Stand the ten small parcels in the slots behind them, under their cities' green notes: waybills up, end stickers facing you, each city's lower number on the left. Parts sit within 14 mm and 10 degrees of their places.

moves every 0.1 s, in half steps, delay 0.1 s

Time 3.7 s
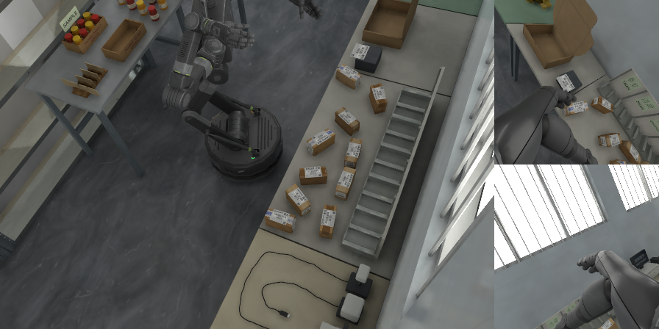C559 R460799570596528507517462409096t515488623i521606624m504606625r487607622l472604602e379849542 L526879673529544415424457452096t515512623i521394624m504394625r487393622l472396602e479852778

R502492504
hold
hold
hold
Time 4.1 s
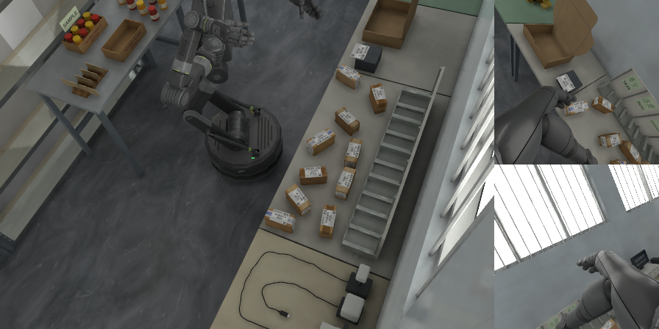C559 R460798570596527507517462409096t515488623i521606624m504606625r487607622l472604602e379848542 L526879673529544415424457452096t515512623i521394624m504394625r487393622l472396602e479852778

hold
B501499500
B504496497
L503498501 B510491493
B517484488
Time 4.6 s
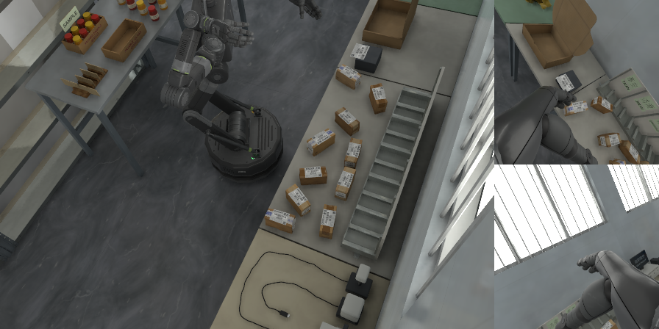C559 R460797569596527505516462409096t515488623i521606624m504606625r487607622l472604602e379848541 L527879671528543414423457453096t515512623i521394624m504394625r487393622l472396602e482852775

B524477484
B530472480
B534467477
B538463474
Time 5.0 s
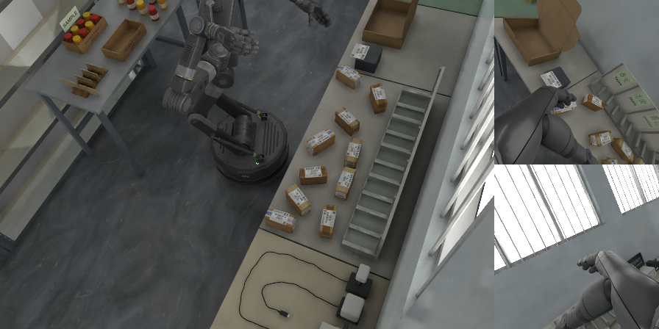C559 R467798553596528500511462408096t515488623i521606624m504606625r487607622l472604602e384848530 L539879651523544413421456457096t515512623i521394624m504394625r487393622l472396602e500852759

B542459471
B545456469
B548453468
B549452467
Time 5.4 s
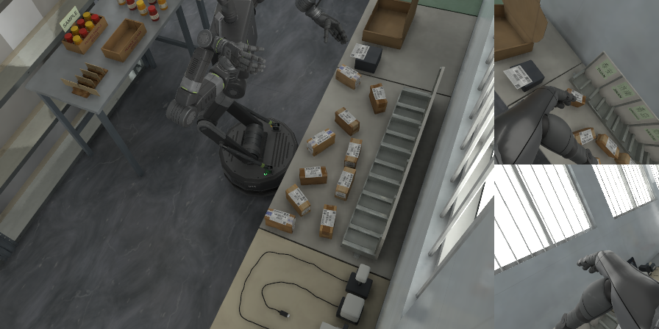C559 R475797525596527490501462408096t515488623i521606624m504606625r487607622l472604602e389848513 L557879615514544411417457466096t515512623i521394624m504394625r487393622l472396602e526852730

R505500496 B550451466
B550451465
B548453467
B546454468
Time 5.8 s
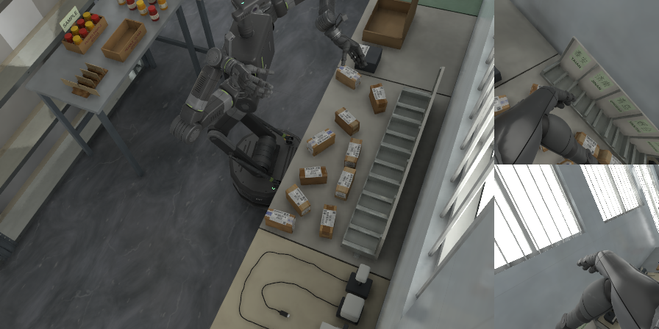C559 R480798500594528481493462408096t515488623i521606624m504606625r487607622l472604602e393848494 L569879582506544410414456473096t515512623i521394624m504394625r487393622l472396602e551852696

B543457470
B540461472
B537465475
B532469479
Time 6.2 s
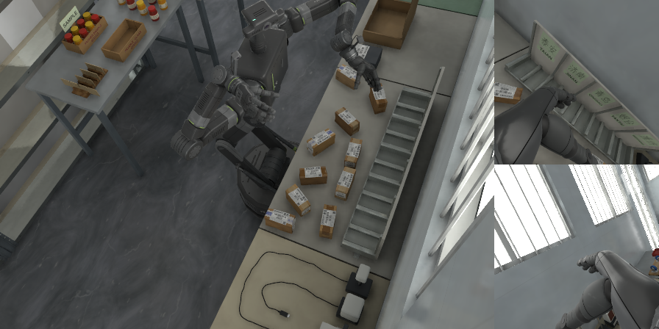C559 R481798476592528473485462409096t515488623i521606624m504606625r487607622l472604602e394848478 L578879550498544410412457481096t515512623i521394624m504394625r487393622l472396602e569852665

B526475482
B520481486
B514487490
B507493495
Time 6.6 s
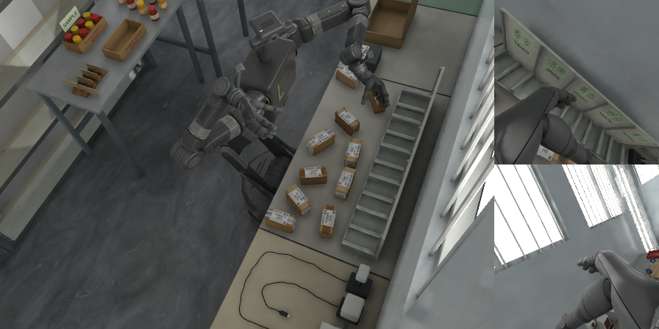C559 R482798463591528469481462409096t515488623i521606624m504606625r487607622l472604602e395848470 L581880533494544410411456485096t515512623i521394624m504394625r487393622l472396602e578852649

hold
hold
hold
hold
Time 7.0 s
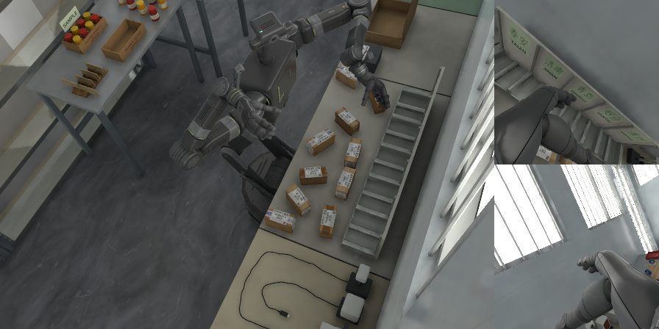C559 R481797465591527469481462410096t515488623i521606624m504606625r487607622l472604602e395848469 L581879534494543410411457485096t515512623i521394624m504394625r487393622l472396602e578852648

hold
hold
hold
hold
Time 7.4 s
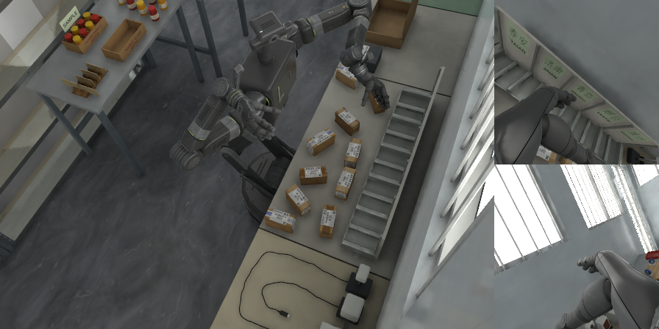C559 R481798463591528469481462410096t515488623i521606624m504606625r487607622l472604602e395848469 L581879533494544410411457485096t515512623i521394624m504394625r487393622l472396602e578852648

hold
Re504502494
Re518502481
Re526504474
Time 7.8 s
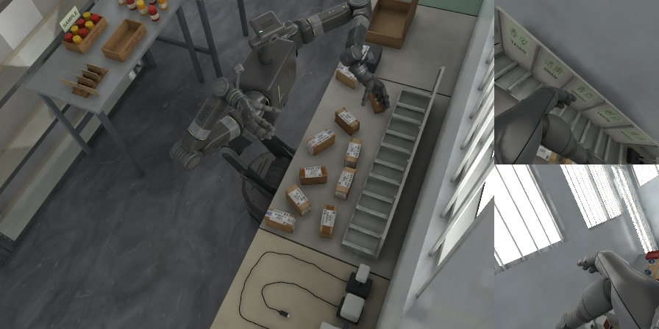C559 R481797464591527469481462410096t515488623i521606624m504606625r487607622l472604602e396848467 L581879533494544410411457485096t515512623i521394624m504394625r487393622l472396602e578852648

R507502497504500500500t500504501i500496501m500496500r500496500l500497502 L503502501502498504500t500496501i500504501m500504500r500505500l500503502
R514508487513498499500t500510501i500490501m500490500r500490500l500493504 L501506506502494510500t500490501i500510501m500510500r500510500l500507504
R521514478521494498500t500510501i500488501m500488500r500488500l500491504 L497512512505488517500t500490501i500512501m500512500r500512500l500509505
R528522468531492495500t500506500i500495500m500495500r500495500l500496502 L492518517507484525500t500494500i500505500m500505500r500505500l500504502
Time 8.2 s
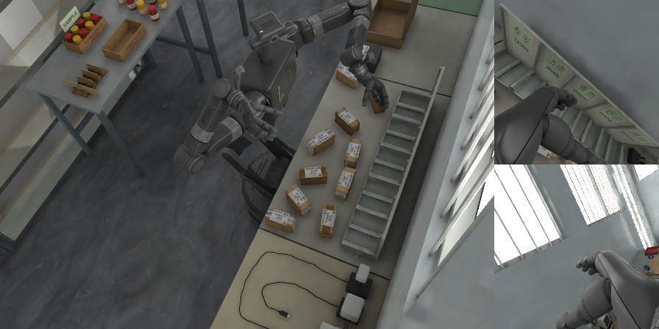C559 R483799461592529473482469406085t515497624i521596626m504597625r488597622l472598606e400849464 L580881535495545411415451480084t515503624i521404626m504403625r488403622l472402606e578852648

R533528462537490495500t500505500i500497500m500495500r500496500l500498501 L493522518509480531500t500496500i500503500m500505500r500505500l501504502
R538534457540492496500t500504501m500499500l500498501 L493524518510478533500t500495501m500501500
R539536459540492498500t500502500i500499500r500499500l500501499 L493524518510478533500t500498500i500501500r500501500l500499500
R541538463540494498500t500502500m500499500r500499500l501498501 L492522521509478531500t500497500m500501500r500501500l500501500
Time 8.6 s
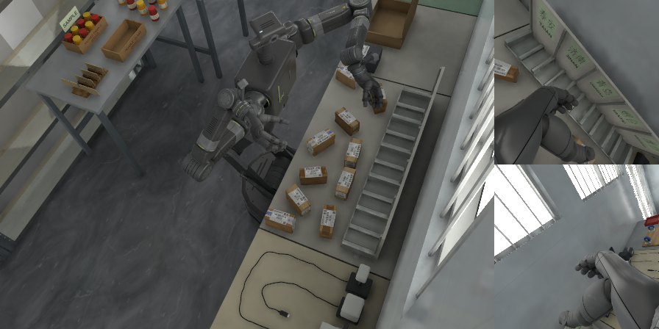C559 R490806453594531487488497401077t515501625i521593626m504594625r488594622l472595607e407853457 L579886538498550413432436465076t515498625i521407626m504406625r488407622l472405607e579851646

R542538467540494498500t500507500i500497500m500498500 L492522523509476531500t500493500i500503500m500502500
R544540470539494500500t500501500i500499500m500499500e530518478 L492524523507474532500t499500500i500501500m500501500
R545542472540494502500t500498500m500499500e508504494 L492524521507474532500t500503500
R545544474540496502500e490494507 L489522520507476532500
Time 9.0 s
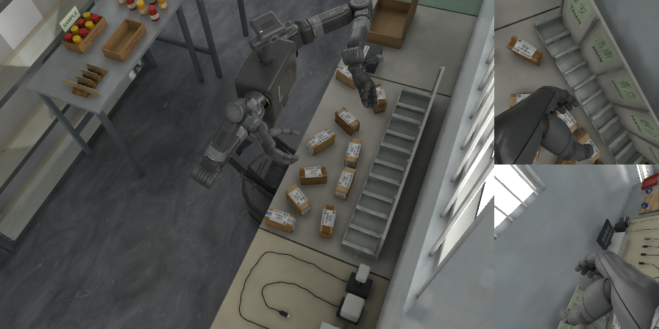C559 R498815447595533501492525404074t515504625i521592626m504593625r488593622l473594607e413857453 L577891542501554416455425451074t515497625i521408626m504407625r488407622l473410609e579852645

R544546475540498502500e498498501 L490522522507476532500
R545548478540498502500e528512484 L490524522506474530500
R549548481541498504500e553526471 L492524521506472530500
R551550482540498507500e561530469 L493524520506472530500
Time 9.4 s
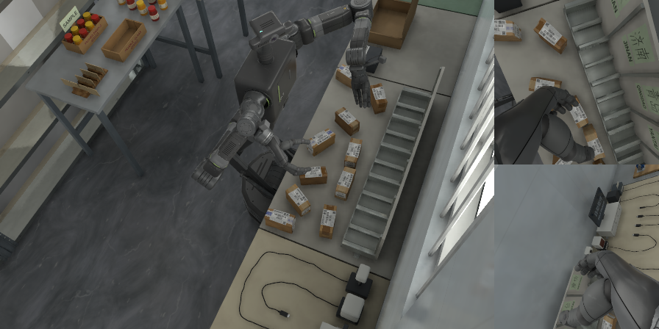C559 R509826442594532514493555417076t515502625i521592626m504592625r488593622l473594608e417858451 L574896547505560420486421440076t515499625i521408626m504407625r488407622l473410609e579853645

R550552485541498509500e559530475 L493522520506472528500
R548554490539500509500e554526479 L492522521506472528500
R548554495539502509500e550526480 L490524522506472528500
R548554499538502512500e551524482 L490522522506472528500
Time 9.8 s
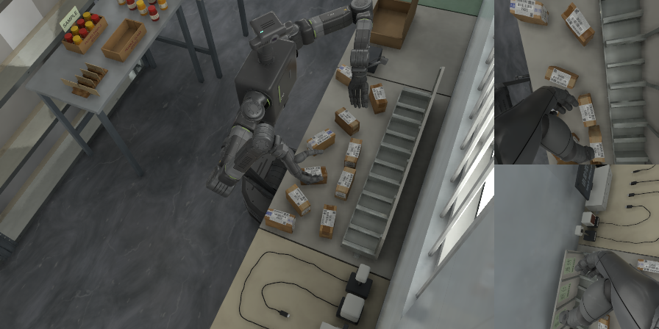C559 R517837440592532522490574433076t515502625i521592626m504592625r488593622l473594608e429864446 L573901551508564423511423437076t515499625i521408626m504407625r488407622l473410609e579856646

R548556501539502514500 L490522522503472527500
R547558504539502514500 L490522522503470527500
R547560508538502516500 L490524522503470527500e495508518
R546560511537502519500e545518494 L489524520502470525500e492510517
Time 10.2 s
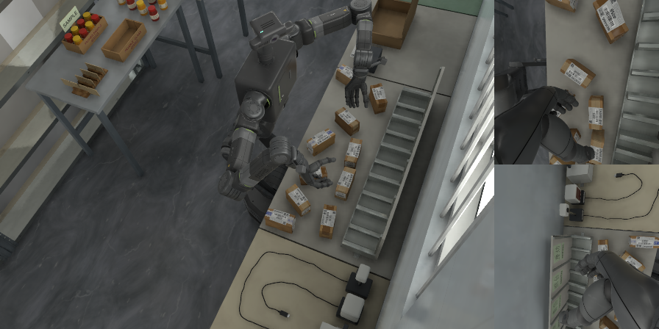C559 R527849440589534530481588457076t515502625i521592626m504592625r488593622l473594608e439869443 L571906555511568427539430441076t515499625i521408626m504407625r488407622l473410609e579859649

R543558514535504520500e537506495 L489522520502470525500
R542560517535506520500 L490520522502468525500
R540562522533506521500 L488522523502468525500
R539562525534504522500e539512499 L488524523501468523500
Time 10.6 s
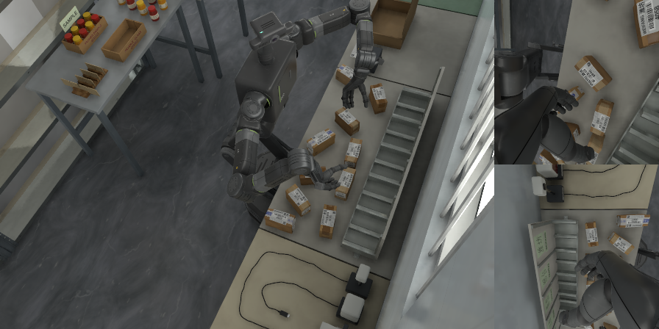C559 R536863443585538537467592481076t515502625i521592626m504592625r488593622l473594608e447872442 L569911559515571431563440451076t515499625i521408626m504407625r488407622l473410609e578862654

R538562527533504525500e537508499 L490524522501468523500
R535564531531506526500e539512500 L490522522500468524500
R532566534527506527500e542514501 L488522523499468522500
R528564536526506530500e541518504 L488522523501468522500
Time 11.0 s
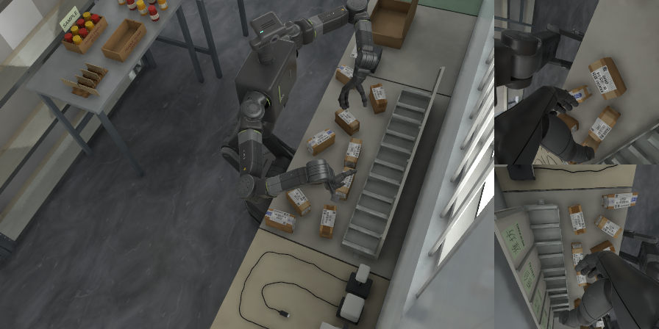C559 R544877449579545543450586503076t515502625i521592626m504592625r488593622l473594608e455874442 L567916563518574436582452468076t515499625i521408626m504407625r488407622l473410609e575866660

R527566538526506530500e544520505 L488522523501466522500
R524568540525508533500 L489524520499466522500
R520568541523508534500 L489522520498466520500
R517570545520506535500 L490522522498466520500
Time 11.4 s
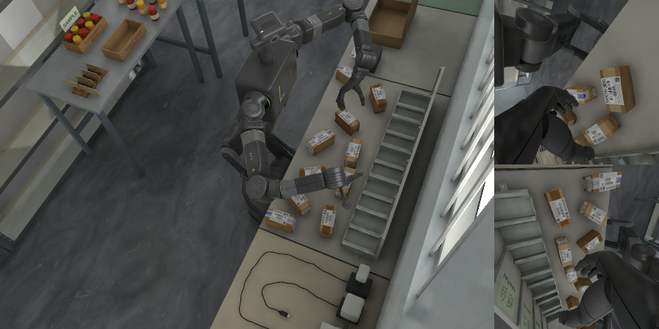C559 R549891457570553548432570520076t515502625i521592626m504592625r488593622l473594608e464879444 L565922567522577440593466490076t515499625i521408626m504407625r488407622l473410609e572869666

R514572546518506536500 L488522523497464519500
R512572547515508535500 L487522521497464519500
R507574547513508536500 L487522521497466519500
R505578546512508538500 L487522521497466519500
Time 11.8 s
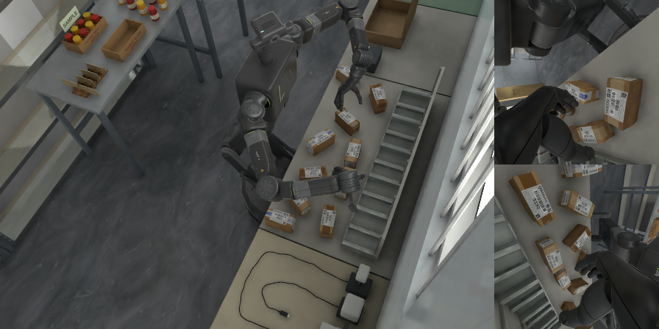C559 R551907466557564552418548531076t515502625i521592626m504592625r488593622l473594608e473884447 L563927571525580445597479515076t515499625i521408626m504407625r488407622l473410609e566871674

R503580547510506539500 L487524521495464518500
R498582546509506540500 L489524520494464516500
R496584545506508539500 L489528520496464515500
R493588544504508540500e531514517 L487532521496466515500
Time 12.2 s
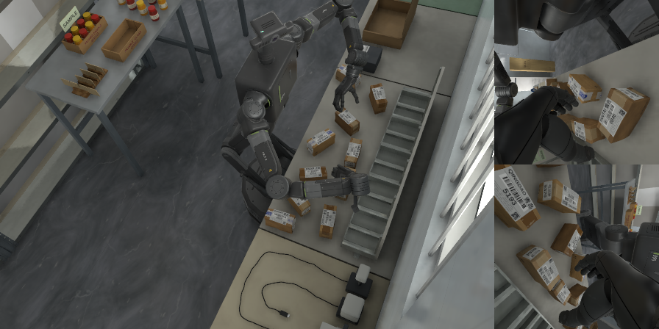C559 R550928477537575554410517539076t515502625i521592626m504592625r488593622l473594608e480891451 L561933576530582451590493543076t515499625i521408626m504407625r488407622l473410609e560873681

R491584541501506537500e532498513 L488538518496468515500
R491566530499504529500e525492509 L492542512496476511500
R493548520499502518500e518498507 L494538507498486505500
R497522508500502509500e509500505 L497520503
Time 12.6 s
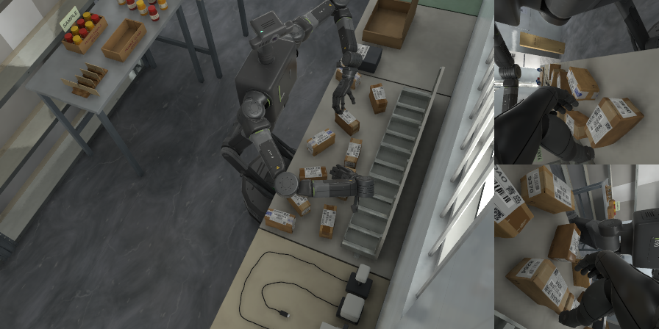C559 R548941483525581553409501541076t515502625i521592626m504592625r488593622l473594608e486891453 L559941579531583453583500556076t515499625i521408626m504407625r488407622l473410609e556875684

Re503502503
L497498499500500500500
hold
hold
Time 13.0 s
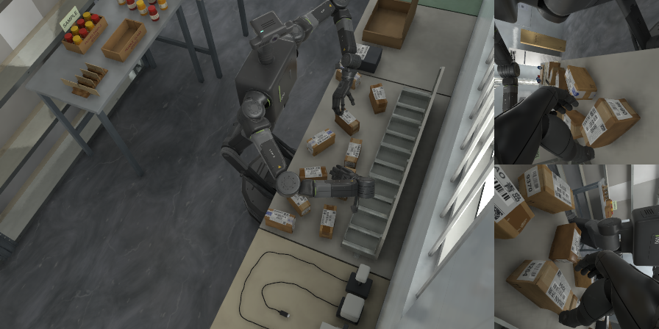C559 R548941483524581553409500542076t515502625i521592626m504592625r488593622l473594608e486891454 L559942579531583453583500556076t515499625i521408626m504407625r488407622l473410609e556875684

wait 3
R496496500 L498496501
hold
R498498501
hold
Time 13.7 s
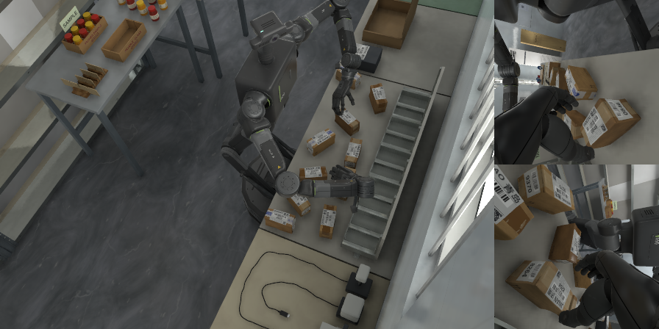C559 R548941483524581553409500542076t515502625i521592626m504592625r488593622l473594608e486891453 L559941579531583453583500556076t515499625i521408626m504407625r488407622l473410609e556875685

hold
R502518506
R505540511
R506556515
R506558513t500501500i500498500m500497500r500497500l500498501
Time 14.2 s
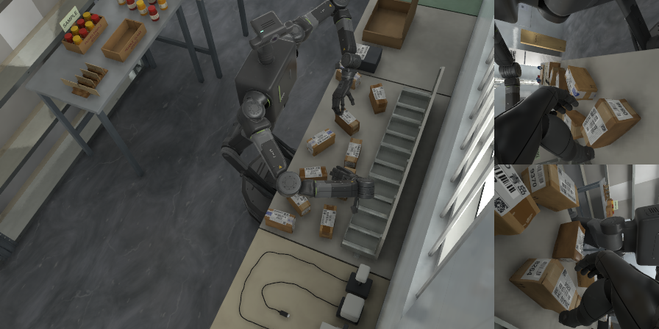C559 R549948485524581553409500542076t515502625i521592626m504592625r488593622l473594608e488894455 L559941579531583453583500556076t515499625i521408626m504407625r488407622l473410609e556875685

R504556509t500504500i500496500m500495500r500495500l500496502
R500544504i500496500m500495500r500495500l500496501 L497498499
R498524501t500504500i500496500m500495500r500495500l500496501
Rt500503500i500496500m500495500r500495500l500495500
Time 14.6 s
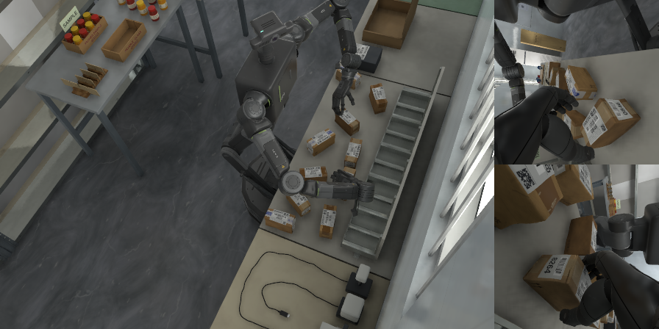C559 R550957486524581553409500542067t515505625i521588626m504587625r488588622l473589609e490898458 L559941579531583453583500556076t515499625i521408626m504407625r488407622l473410609e556875684

Rt500503500i500496500m500495500r500495500l500494500
Rt500503500i500496500m500495500r500495500
Rt500504500i500496500m500495500r500495500l500495500
Ri500495500m500501500r500495500l500495500
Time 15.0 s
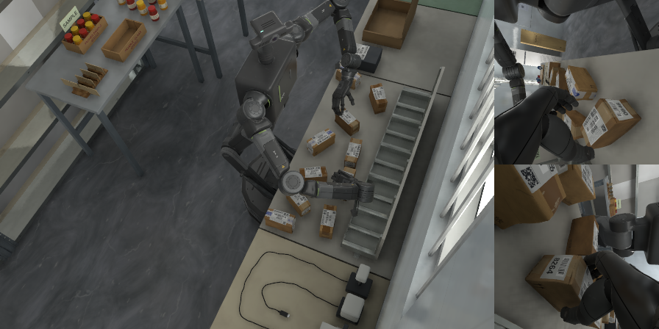C559 R550958486524581553409500542058t515509625i521582626m504581625r488581622l473582609e490898458 L559941579531583453583500556076t515499625i521408626m504407625r488407622l473410609e556875684

Rt500504500i500495500m500502500r500495500l500495500
Rt500499500i500495500r500499500l500495500
Rt500503500i500499500m500498500l500499500
Rt500508499i500498499m500496499r500499500
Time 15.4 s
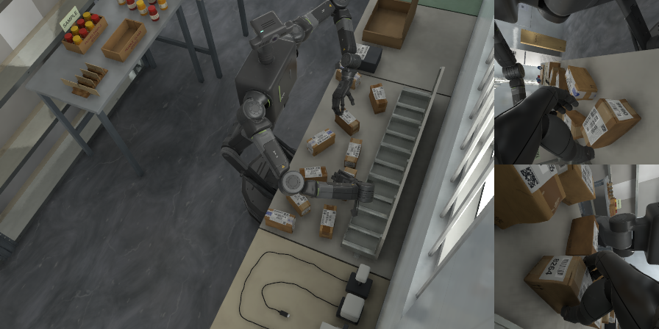C559 R550958486524581553409500542057t515509625i521579626m504583625r488579622l473576609e490898458 L559941579531583453583500556076t515499625i521408626m504407625r488407622l473410609e556875684

Rt500514498i500496499m500495499
Rt500513499i500494500
Rt500513499i500491500m500495500r500497499l500498500
R498494501i500491499
R498474501t500513499
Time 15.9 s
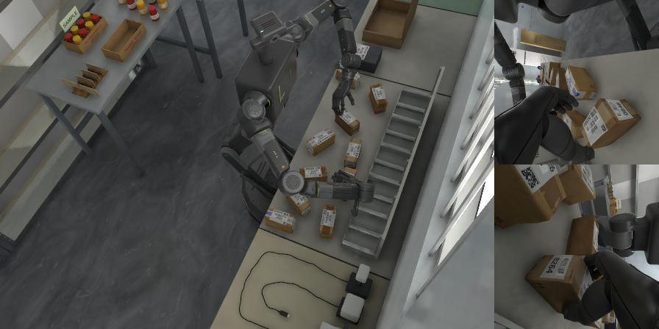C559 R550958486524581553409500542052t516512624i521579626m504579625r488579622l473576609e490898458 L559941579531583453583500556076t515499625i521408626m504407625r488407622l473410609e556875684

R500446500r500498500
R504416505499504498500
R510398513500510500500
R522398525500520500500
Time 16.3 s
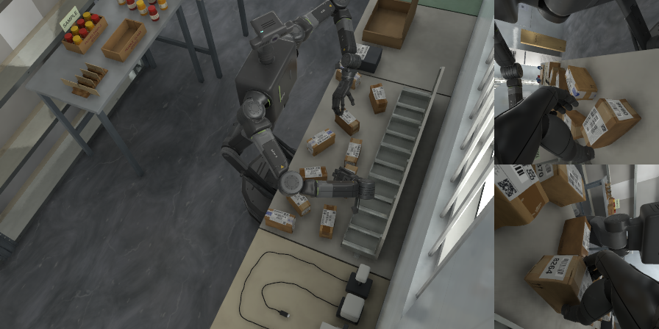C559 R551945486526581552410500543052t516512624i521579625m504579625r488578622l473575609e488893455 L559941579531583453583500556076t515499625i521408626m504407625r488407622l473410609e556875684

R534412538502528499500
R542436547502536499500
R546460552502538499500
R546482552500538500500
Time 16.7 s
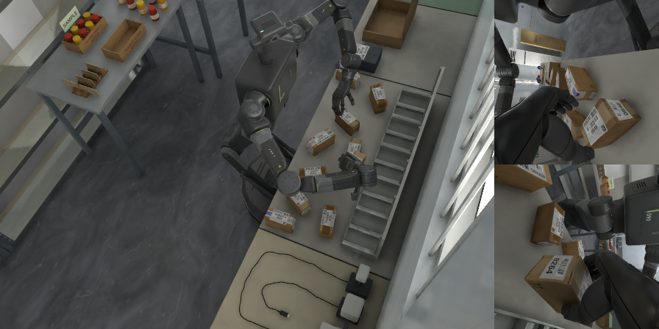C559 R559930494536581546421500562052t516512624i521579625m504579625r488578622l473575609e488890454 L559941579531583453583500556076t515499625i521408626m504407625r488407622l473410609e556875684

R548492551500540500500
R548500551502540499500
R548502551501540497500
R546504552501538497500
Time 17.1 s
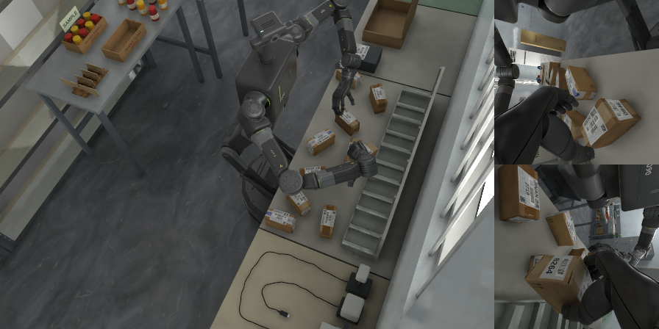C559 R570929504547582534441500581052t516512624i521579625m504579625r488578622l473575609e490891456 L559941579531583453583500556076t515499625i521408626m504407625r488407622l473410609e556875684

R547506554502538499500
R548506551500540500500t499514498
R548506551499540498500
R548504551499538498500e526496515
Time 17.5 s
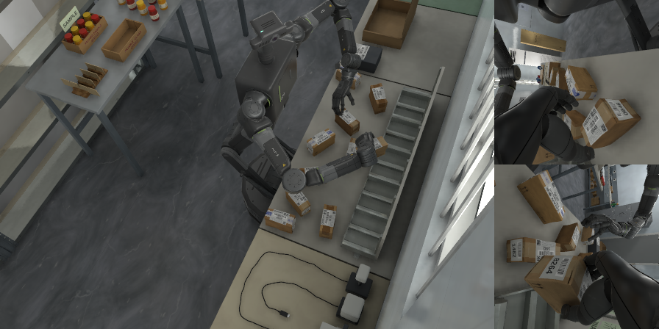C559 R581930514554582519466500594052t516512624i521579625m504579625r488578622l473575609e494893458 L559941579531583453583500556076t515499625i521408626m504407625r488407622l473410609e556875684

R549506553499538498500
R549504553499540498500
R548506551500540500500
R548506551500540500500
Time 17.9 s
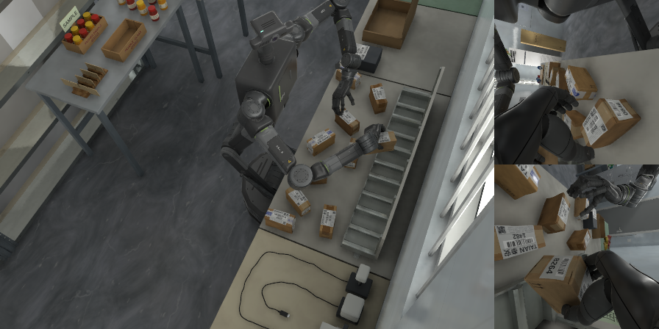C559 R591932525558582503494500600052t516512624i521579625m504579625r488578622l473575609e502892463 L559941579531583453583500556076t515499625i521408626m504407625r488407622l473410609e556875684

R551506552499540498500
R553506551501538497500
R554508549501538497500
R557516545499538498500
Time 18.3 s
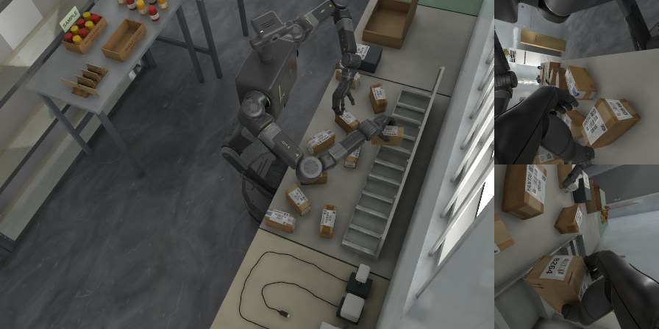C559 R604934536556582486525500597052t516512624i521579625m504579625r488578622l473575609e512891472 L559941579531583453583500556076t515499625i521408626m504407625r488407622l473410609e556875684

R558524538497536499500
R552530523497526499500
R541530509499516498500
R521520498
